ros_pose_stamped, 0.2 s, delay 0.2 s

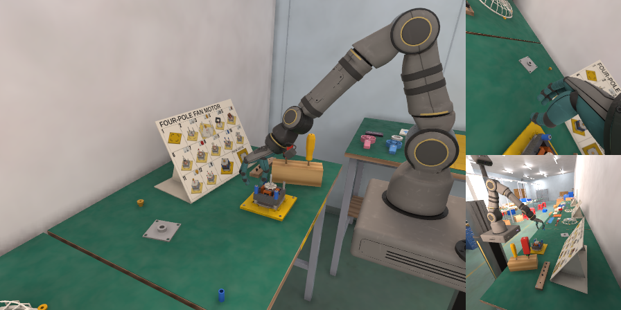R 466 93 151, 0 0 -100, 96 27 0, 26, tips 13 20 104, 20 59 105, 6 59 106. Base. Camera 144 818 577, 44 -81 -40, -88 -48 1
pose: {position: {x: 0.4657, y: 0.0926, z: 0.1506}, orientation: {x: 0.602, y: 0.798, z: -0.001, w: 0.001}}
gripper: {position: 0.0257}
thumb: {thumb_x: 0.0125, thumb_y: 0.0203, thumb_z: 0.1044}
index: {index_x: 0.0199, index_y: 0.0585, index_z: 0.1053}
middle: {middle_x: 0.0056, middle_y: 0.0587, middle_z: 0.1057}
base: {forward: 0.0000, left: 0.0000, turn_left: 0.000}

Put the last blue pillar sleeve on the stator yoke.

pose: {position: {x: 0.4436, y: 0.2076, z: 0.1504}, orientation: {x: 0.514, y: 0.858, z: -0.003, w: -0.001}}
gripper: {position: 0.0259}
thumb: {thumb_x: 0.0127, thumb_y: 0.0204, thumb_z: 0.1045}
index: {index_x: 0.0198, index_y: 0.0582, index_z: 0.1053}
middle: {middle_x: 0.0056, middle_y: 0.0588, middle_z: 0.1057}
